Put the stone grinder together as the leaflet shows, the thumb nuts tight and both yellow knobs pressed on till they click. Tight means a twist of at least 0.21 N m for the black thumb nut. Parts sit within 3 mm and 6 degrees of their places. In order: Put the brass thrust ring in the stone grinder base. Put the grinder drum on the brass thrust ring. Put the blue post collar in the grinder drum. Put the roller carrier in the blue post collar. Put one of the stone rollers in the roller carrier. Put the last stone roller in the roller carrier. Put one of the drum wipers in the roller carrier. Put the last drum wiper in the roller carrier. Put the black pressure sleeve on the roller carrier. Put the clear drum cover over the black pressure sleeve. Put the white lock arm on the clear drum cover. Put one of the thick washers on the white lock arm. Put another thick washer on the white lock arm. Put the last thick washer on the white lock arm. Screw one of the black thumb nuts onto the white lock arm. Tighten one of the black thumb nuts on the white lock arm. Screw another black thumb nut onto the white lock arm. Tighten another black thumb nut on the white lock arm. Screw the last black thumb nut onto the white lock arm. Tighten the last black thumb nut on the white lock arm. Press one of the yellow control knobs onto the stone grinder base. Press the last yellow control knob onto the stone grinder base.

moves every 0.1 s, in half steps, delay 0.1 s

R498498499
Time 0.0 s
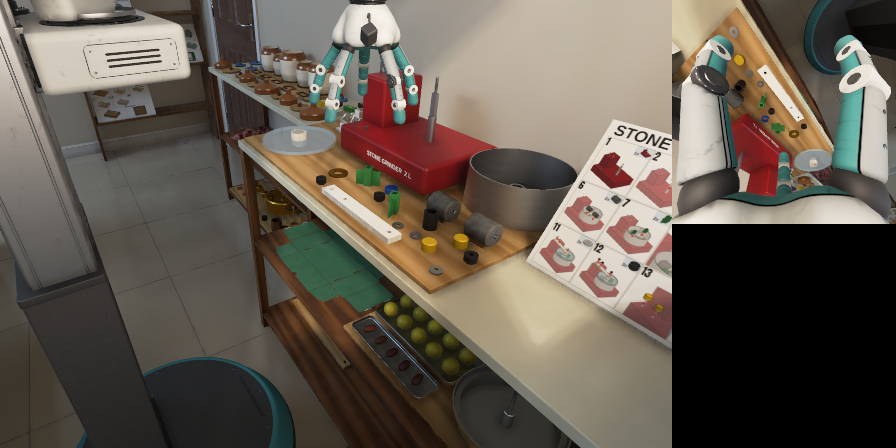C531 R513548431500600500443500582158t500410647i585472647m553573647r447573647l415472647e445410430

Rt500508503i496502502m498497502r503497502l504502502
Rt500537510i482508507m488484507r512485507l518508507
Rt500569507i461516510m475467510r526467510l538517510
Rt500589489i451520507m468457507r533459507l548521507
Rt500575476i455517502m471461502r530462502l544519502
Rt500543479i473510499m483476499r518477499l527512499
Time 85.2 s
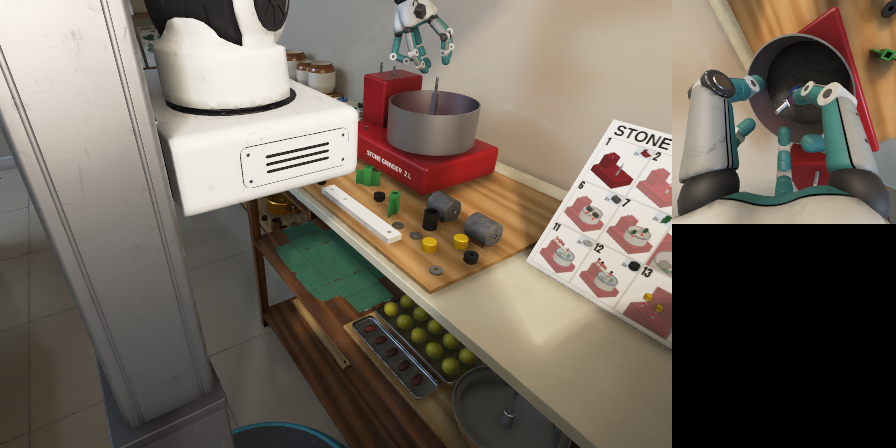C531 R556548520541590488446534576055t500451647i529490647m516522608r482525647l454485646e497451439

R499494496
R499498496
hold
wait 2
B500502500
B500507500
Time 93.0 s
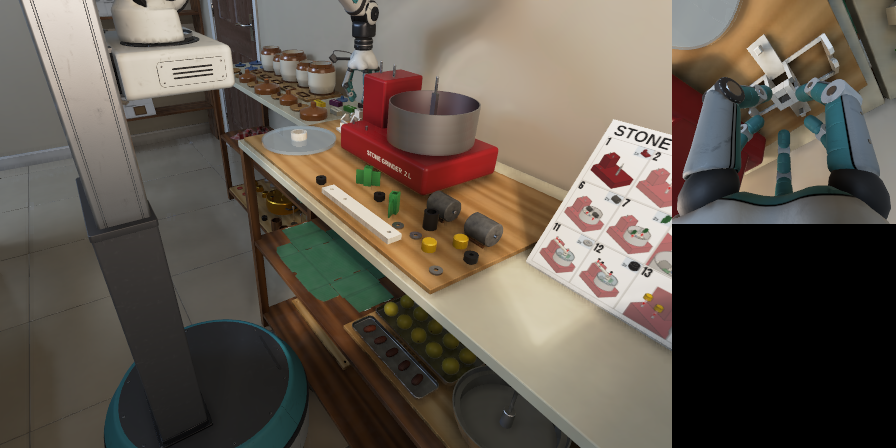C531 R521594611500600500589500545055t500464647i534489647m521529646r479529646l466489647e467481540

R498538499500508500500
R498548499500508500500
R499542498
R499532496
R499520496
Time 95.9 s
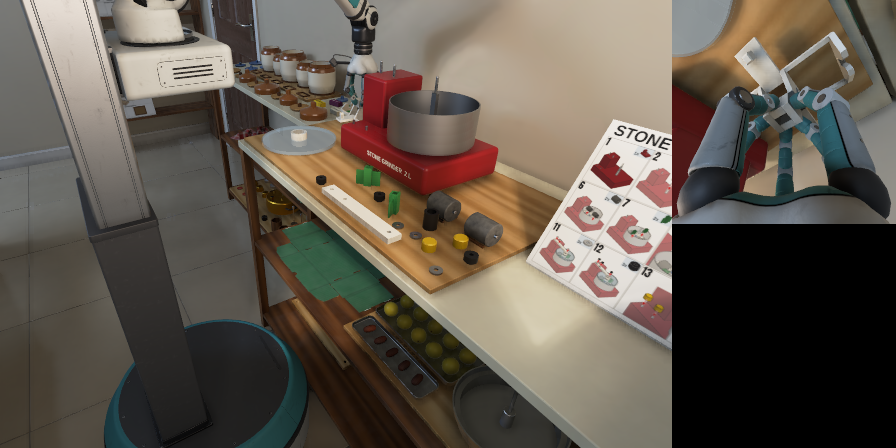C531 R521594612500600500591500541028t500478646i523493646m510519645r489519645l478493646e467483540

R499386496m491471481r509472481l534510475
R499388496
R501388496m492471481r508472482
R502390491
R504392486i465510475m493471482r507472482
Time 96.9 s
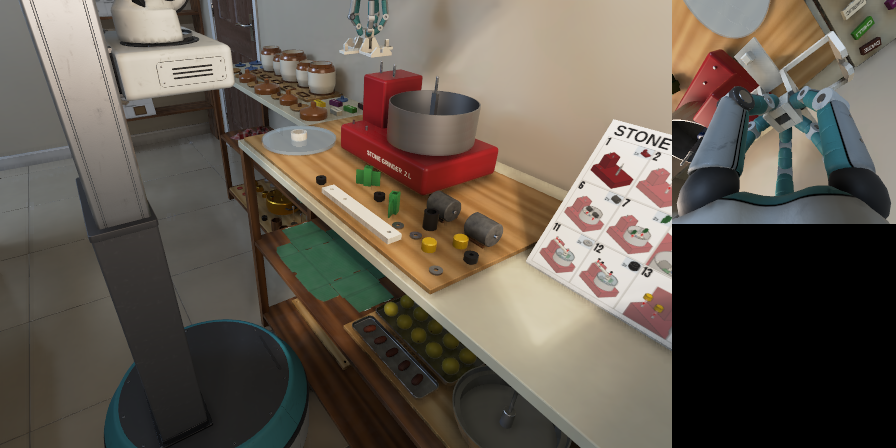C531 R524541606500600500591500542028t500477646i523492646m511519645r489519645l478493646e461454529

R519454451500498500500
R522468446i466511475m495471483r505471484l534511476
R525478441500498500500
R529488434500496500500
R535494424i465511474m496470483r504471483l535511475
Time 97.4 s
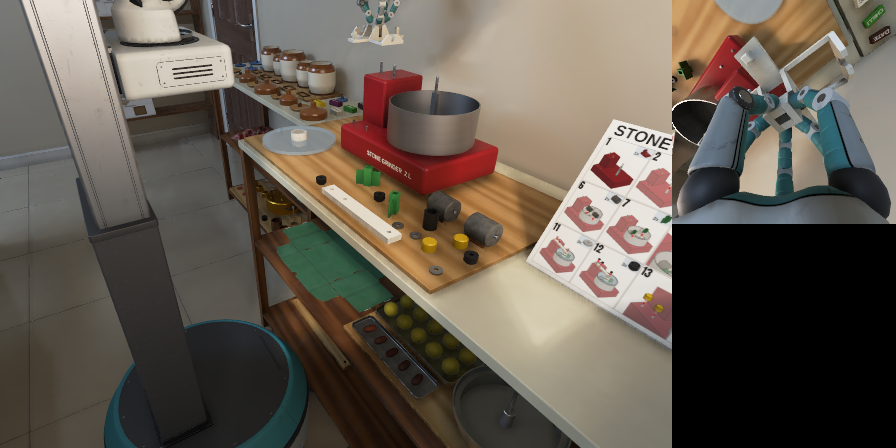C531 R530532592500600501590500543028t500477646i523493646m511519645r489519645l478493646e461446521

R540502412498496501500
R543506403498496501500
R547508400500496500500t500525484i466511475m497470483r503471484l534511476
R547506400500494500500
R546506398
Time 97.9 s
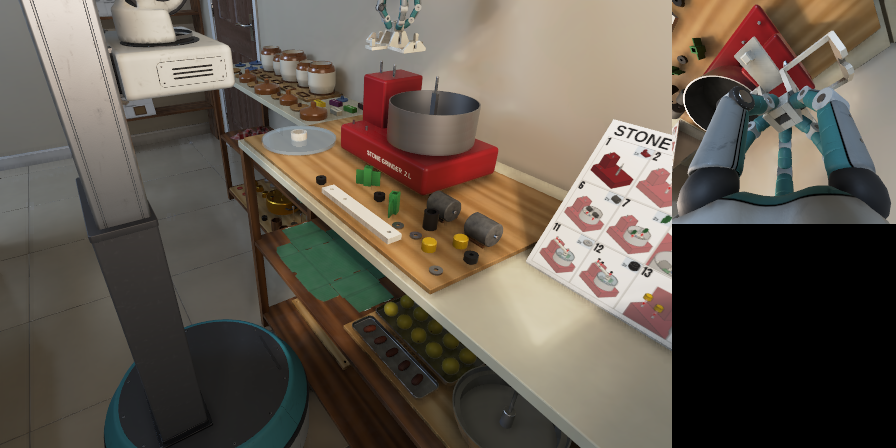C531 R542534568499600500588500547028t500477646i523492646m511518645r489519645l478493646e464441510

R546506398499496498500i465512474m498470484r502471484l535511475
R546508398499496498500
R547508400500496500500
R547508402500494500500
R544508405i465511475m499470484r501471484l534511475
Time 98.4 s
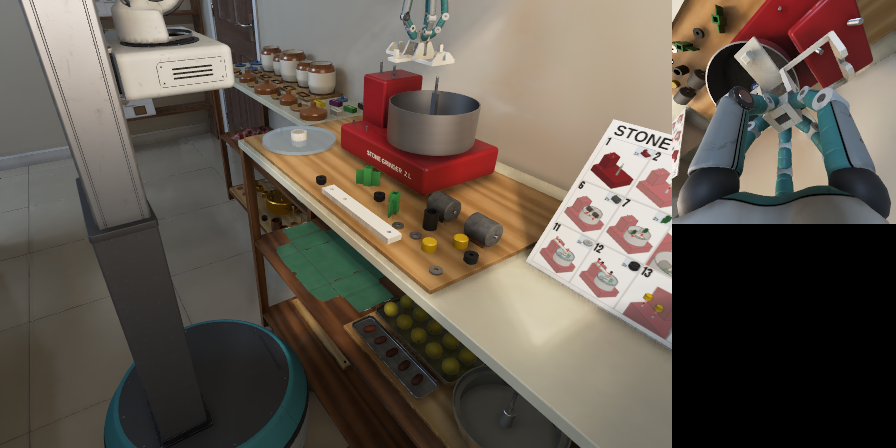C531 R555536542499600500586500551028t500477646i523493646m511518645r488518645l478493646e469439499

R535510417500496500500
R527510434
R518512460
R507514479498500499500
R500510494m500470484r500471485
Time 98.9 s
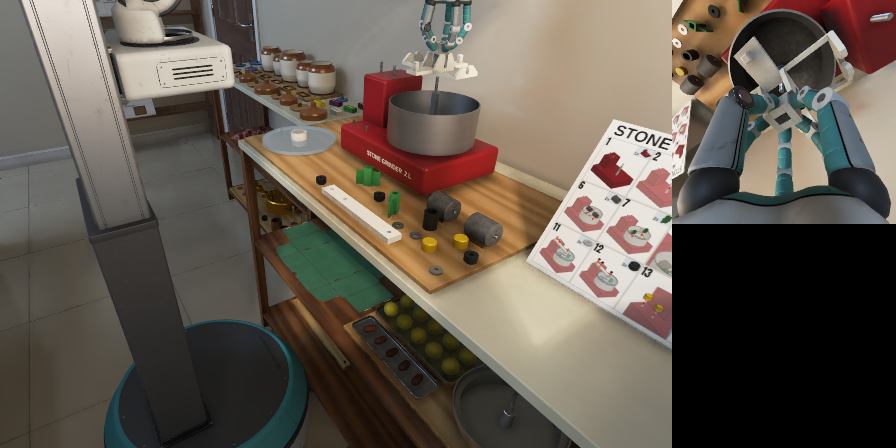C531 R564540525499600501585500553028t500477646i523492646m511518645r488518645l478493646e474441492

hold
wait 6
Rm500471485l535510475
hold
hold
R499512498501500502500
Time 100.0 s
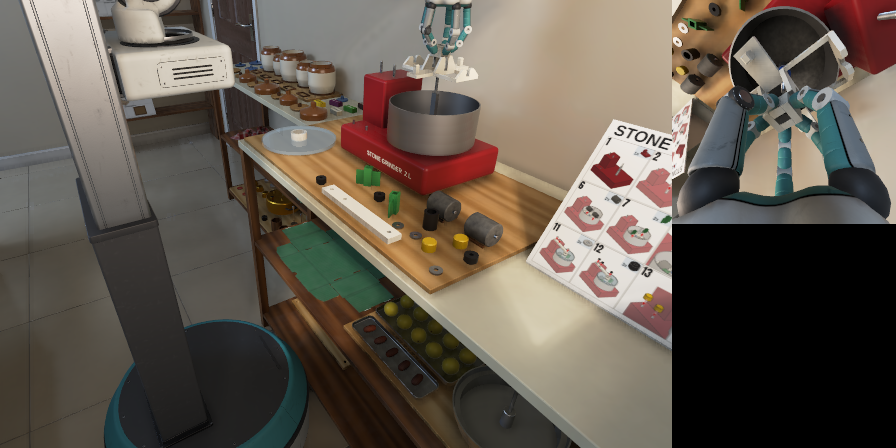C531 R564541525500600500585500553028t500477646i523492646m512518645r488518645l478492646e474441493

R500528500499500504500
R500544500
R499552498
R497558497
R497556497
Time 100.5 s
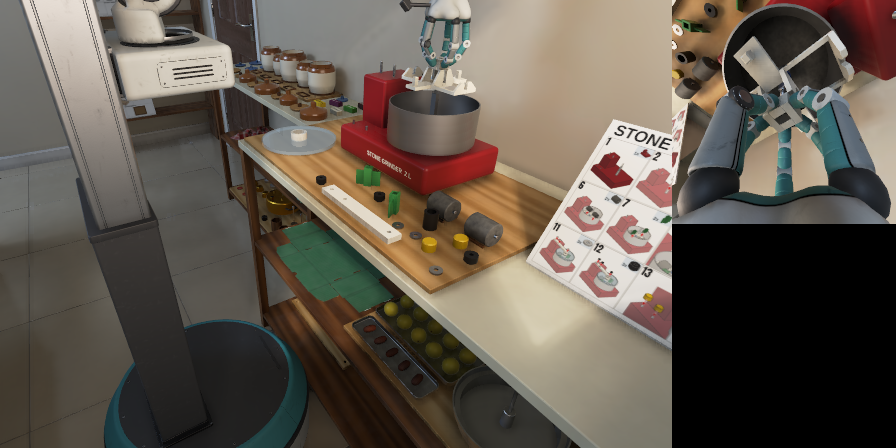C531 R564550525498600499585503553028t500477646i523492646m512518645r488518645l478492646e478445494

R498548499
R499538498
R499530498
R498522499t500526483i465510475m500472486r500472486l535509476
R498516499
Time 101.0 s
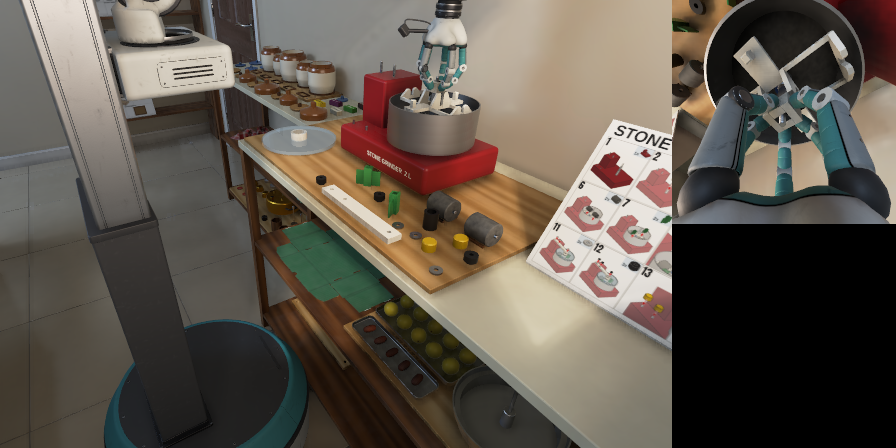C531 R564563525498600499585502553028t500477646i523492646m512518645r488518645l478492646e482450495

R498514499
hold
hold
hold
hold
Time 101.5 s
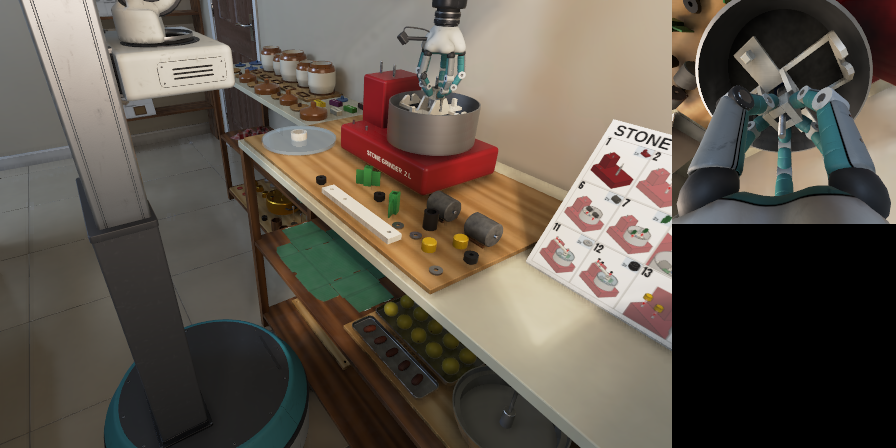C531 R564566525498600499585502553028t500477646i523492646m512518645r488518645l478492646e482451496

R499508498
R499520498
R498532499
R498536499
R498534499
R499528498
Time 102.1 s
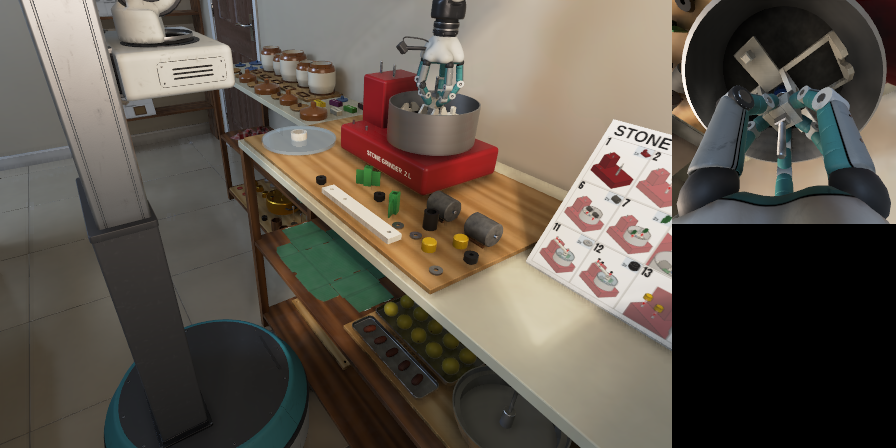C531 R564573525498600499585502553028t500477646i523492646m512518645r488518645l478492646e485454496

R499520498
R498514499
R498506499
hold
hold
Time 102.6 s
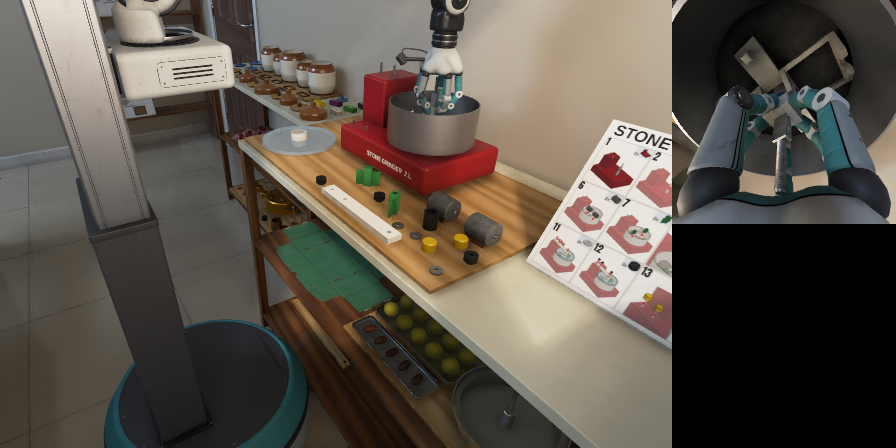C531 R564578525498600499585502553028t500477646i523492646m512518645r488518645l478492646e486457497

R498502499t500514493i480505490m499485494r501486494l520505490
Rt500501500i499500500m500499500r500499500l501500500
Rt500499500i501500500m501500500r499500500l499500500
Rm501500500r499500500
Rt500500499i500500499m501500499r499500499l500500499
Rt500500499m502500500r498500500
Rt500496500i504498500m504504500r496504500l496498500
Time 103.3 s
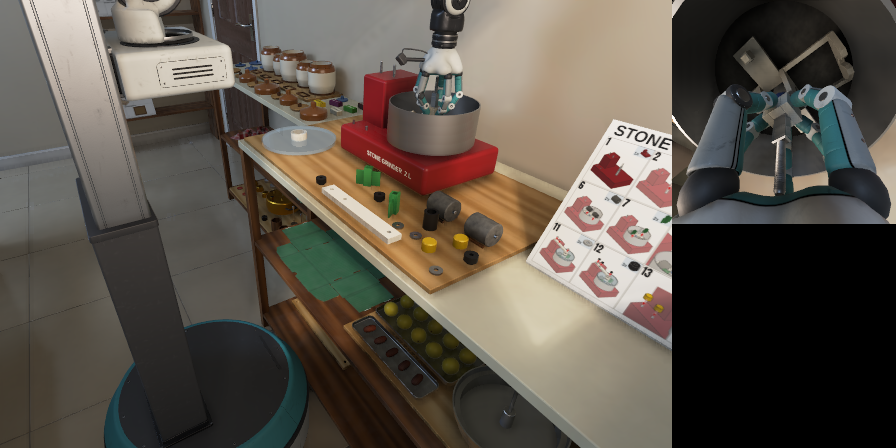C531 R564578525498600499585502553032t500474646i525492647m512520645r488520645l475492647e486457497

Rt500492500i507498500m508507501r493507501l492497500
Rm507507501r493507501
Rt500497500m504504501r496504501l496499500
Ri501500500l499500500
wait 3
R499476498
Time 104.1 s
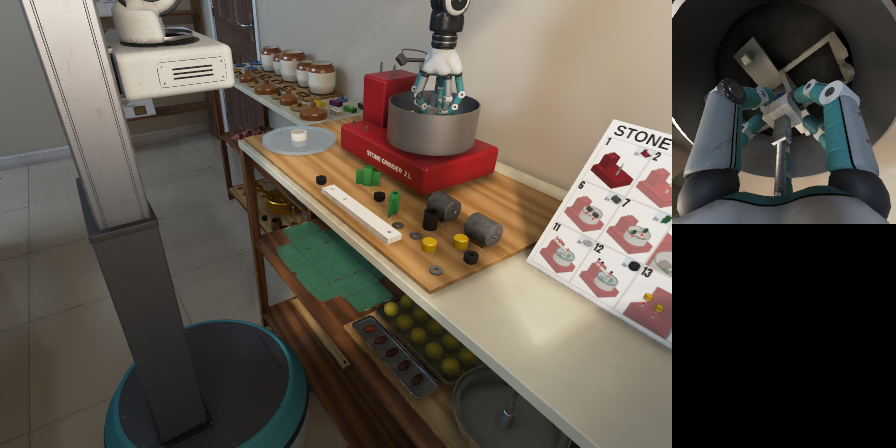C531 R564578525498600499585502553050t500467646i532490647m519527647r480527646l468489647e486457497

R499452496
R498428494
R499414490
R501412481
R503420474
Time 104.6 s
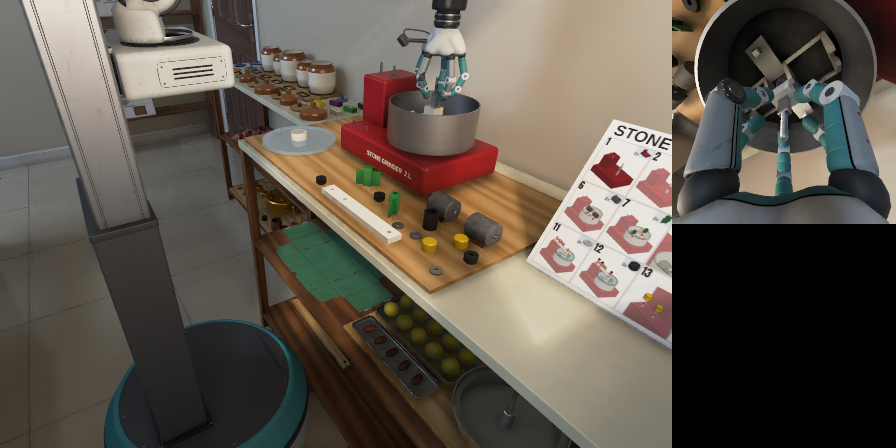C531 R564565524498600499585502553050t500467646i532490647m519527647r480527646l468489647e482450495

R505438465
R505458457
R504480449
R507500444
R507524450
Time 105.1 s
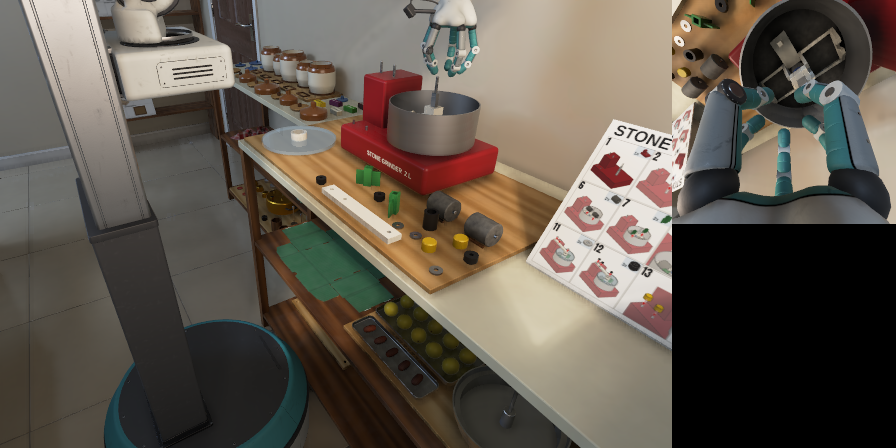C531 R566551514498600499585502553050t500467646i532490647m519527647r480527646l468489647e478444489

R505544459
R501556475
R500558485
R498544494
R497528497
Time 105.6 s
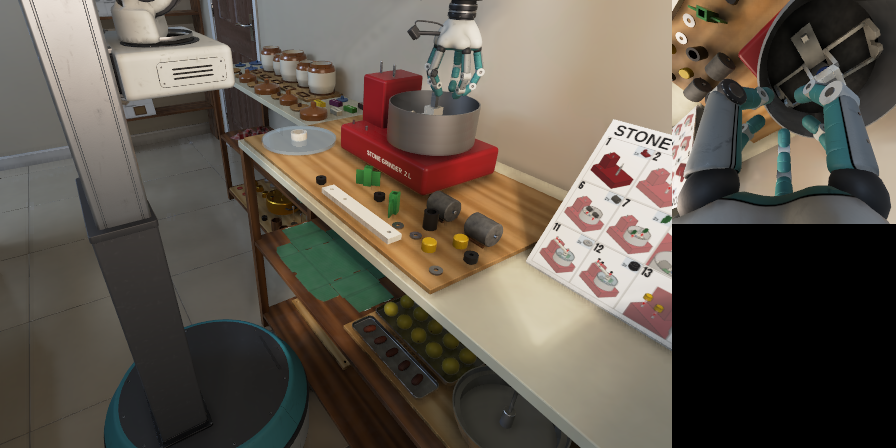C531 R567562505498600499585502553050t500467646i532490647m519527647r480527646l468489647e483448486

R498512499
hold
hold
hold
Rt500481500i507498500m496494501r496506500l489497500
Rt500481501m494491498
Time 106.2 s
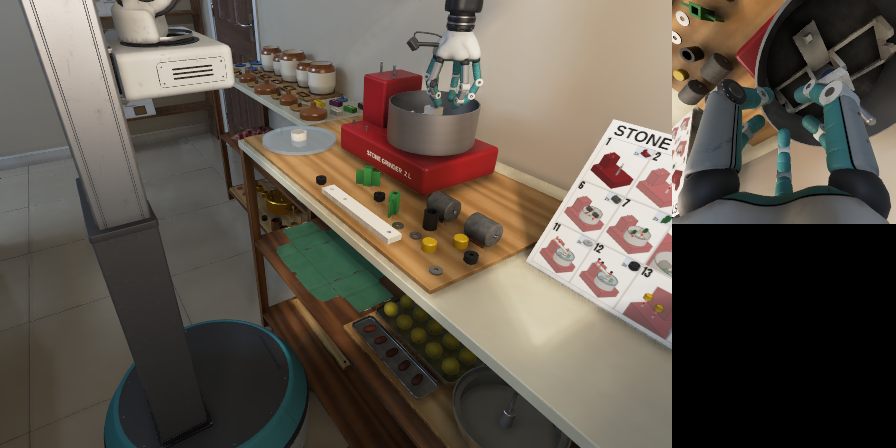C531 R567566505498600499585502553050t500467646i532490647m519527647r480527646l468489647e484450487

Rt500482500m491487494l489497500
Rm491487493r498502500l488496500
Rm491488492l490497500
Rm492489491
Rm492489491l496499500
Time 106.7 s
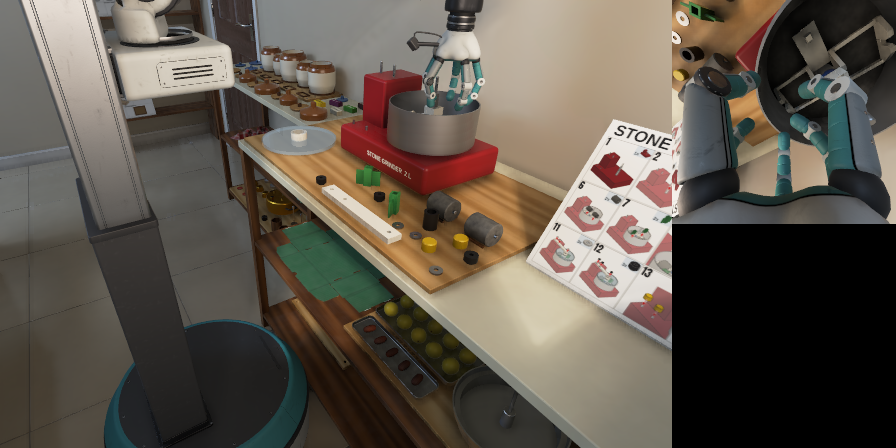C531 R567566505498600499585502553057t500445647i538488647m508511640r476533646l451484647e484450487

Rm493490490
Rm493490489
Rm493491489
Rm494492488
Rm494492488
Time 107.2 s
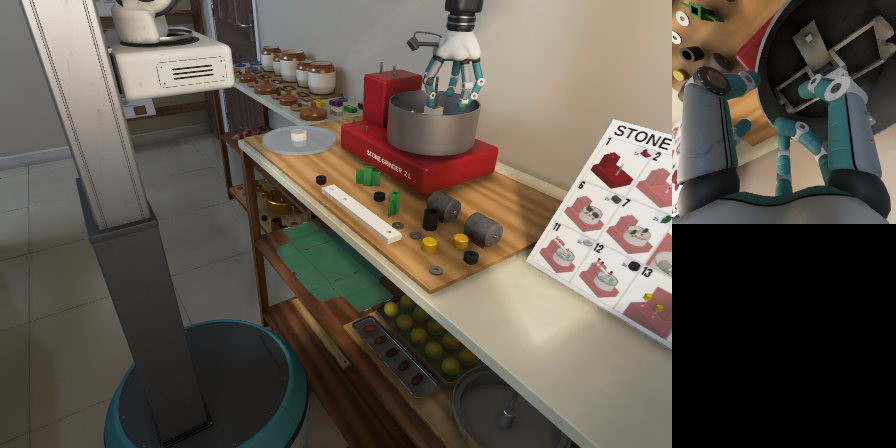C531 R567566505498600499585502553051t500445647i538488647m497496625r476533647l448483647e484450487

R498498494500502500500m495493487
R502498477498512499500m495494487
R504498455498528499500m496494487
R509500429498546499500m497496488
R514500409495560497500m499497490
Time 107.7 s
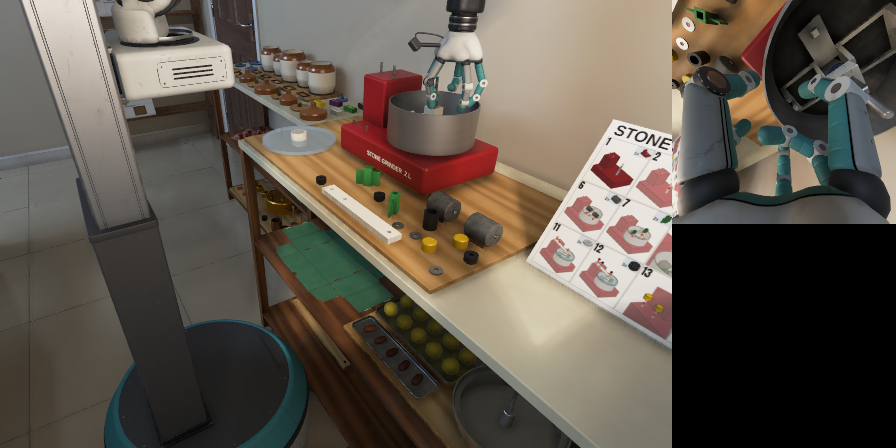C531 R568566500498600498590502544060t500445647i538488647m489485606r476533647l448483647e484449485

R514504401495566497500m500499492
R514506401496568499500m500500494
R515510404494570500500
R514514409492570500500
R512518416494568500500
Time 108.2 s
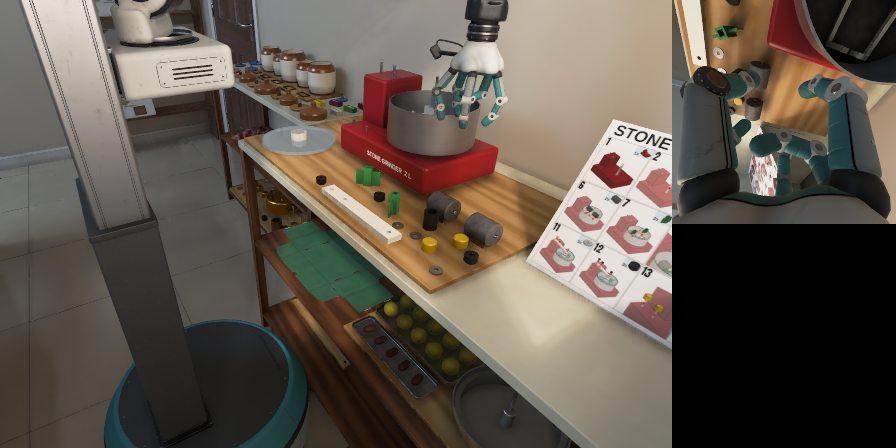C531 R572568475497600495599502485062t500445647i538488647m488483593r476533647l448483647e487452474

R509520423494564502500
R509524429494562502500
R509528435494560502500
R507532442497558503500
R506534448497558503500
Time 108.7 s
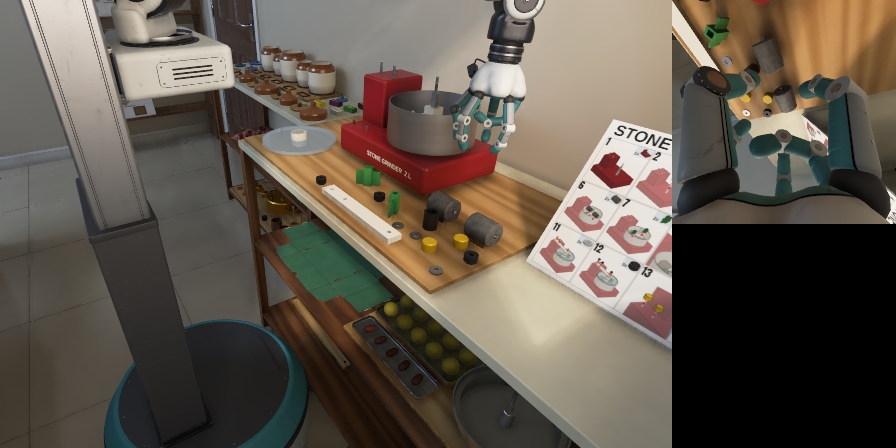C531 R576575454492599493572501431062t500445647i538488647m488483593r476533647l448483647e493461465

R506538455497556503500
R504542462497554503500
R503548468497552503500
R501550475497548503500
R501550481499544502500
